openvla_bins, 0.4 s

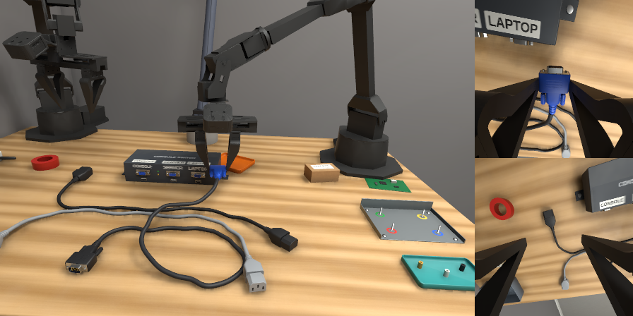R -335 -109 622, -7 92 40, 97 15 -19, 66. L -40 19 615, -2 94 33, 100 0 7, 33. Camera 310, 3 -93 -37

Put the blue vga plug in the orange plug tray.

128 128 128 128 128 128 255 148 104 182 125 124 126 89
